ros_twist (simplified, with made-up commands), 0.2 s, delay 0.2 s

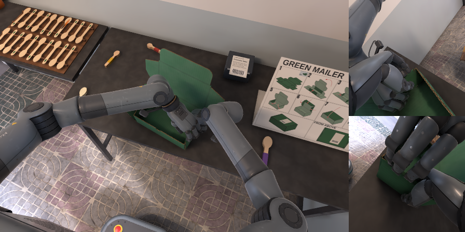R 613 -147 803, -1 -7 -100, 19 98 -7, 8, tips 18 37 122, 25 61 124, 6 61 124, -14 59 121. L 551 -113 869, 2 -13 -99, 37 92 -12, 24, tips 17 -27 124, 25 -67 125, 6 -67 124, -14 -68 121. Base. Camera 210 -183 1659, 45 15 -88, 32 -95 0

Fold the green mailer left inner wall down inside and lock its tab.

right_twist: {linear: {x: 0.003, y: 0.008, z: 0.002}, angular: {x: 0.01, y: -0.01, z: 0.01}}
right_gripper: {position: 0.008}
right_thumb: {thumb_x: 0.000, thumb_y: -0.012, thumb_z: 0.003}
right_index: {index_x: 0.000, index_y: 0.024, index_z: 0.005}
right_middle: {middle_x: 0.000, middle_y: 0.012, middle_z: 0.001}
right_ring: {ring_x: 0.000, ring_y: 0.016, ring_z: 0.005}
left_twist: {linear: {x: 0.000, y: 0.000, z: 0.000}, angular: {x: 0.00, y: 0.00, z: 0.00}}
left_gripper: {position: 0.009}
left_thumb: {thumb_x: 0.000, thumb_y: 0.000, thumb_z: 0.000}
left_index: {index_x: 0.000, index_y: 0.000, index_z: 0.000}
left_middle: {middle_x: 0.000, middle_y: 0.000, middle_z: 0.000}
left_ring: {ring_x: 0.000, ring_y: 0.000, ring_z: 0.000}
cmd_vel: {linear: {x: 0.000, y: 0.000}, angular: {z: 0.00}}
